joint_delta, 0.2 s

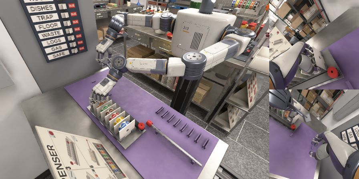R joints 80 70 -74 117 62 -71 50, 542 -305 166, 1 0 -100, 100 -1 1, 26, tips 15 26 125, 24 67 126, 6 68 125, -10 40 66, -21 39 60. L joints 81 -10 -94 50 37 -63 76, 714 -131 73, 20 0 -98, -98 -1 -20, 47, tips 15 -5 125, 15 -88 125, 6 -44 71, -10 -40 62, -21 -39 56. Torso joints 721. Base. Camera 930 323 568, -55 -53 -65, -71 70 4

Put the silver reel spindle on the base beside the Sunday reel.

R500499500501500499501499t500500500i500500500m500500500r500499499l501500500 L531531524558515459489499t500500500i500500500m500500503r500499503l501500502 B500500500
